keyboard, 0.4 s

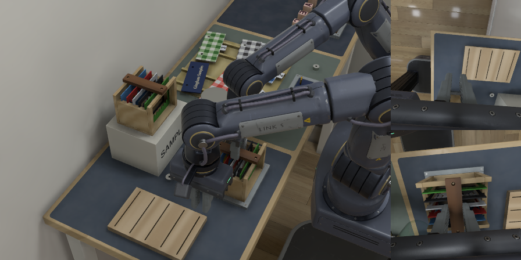R 99 913 829, 0 100 0, -46 0 -89, 23. L 8 829 608, 0 100 0, -89 0 46, 14. Base. Camera 1027, 0 71 70, 100 0 0

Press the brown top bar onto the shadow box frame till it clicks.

R> f4 w1 x23
